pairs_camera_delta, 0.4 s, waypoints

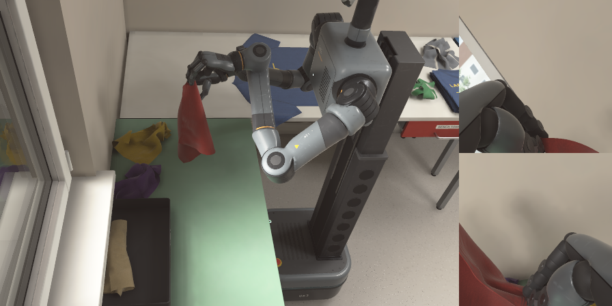R -131 -188 1684, -29 95 -9, -96 -29 2, 0, tips 14 42 123, 23 47 124, 6 57 125, -13 52 121. L -121 -238 1415, -73 58 35, 63 39 67, 0, tips 15 -41 123, 24 -49 124, 6 -48 125, -13 -48 121. Base. Camera 2133, 8 -69 -72

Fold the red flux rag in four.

R: position x=+0 y=+1 z=+1 rotation rx=-0.4 ry=-0.3 rz=+0.3 grip=+41 thumb thumb_x=+3 thumb_y=-24 thumb_z=+0 index index_x=+2 index_y=+28 index_z=+1 middle middle_x=+0 middle_y=+19 middle_z=-1 ring ring_x=-2 ring_y=+23 ring_z=+0 | L: position x=+1 y=+1 z=+0 thumb thumb_x=+6 thumb_y=-30 thumb_z=-15 index index_x=-2 index_y=+18 index_z=-9 middle middle_x=+0 middle_y=+10 middle_z=-5 ring ring_x=+0 ring_y=-1 ring_z=+0 | base forward=+0 left=+0 turn_left=-0.1
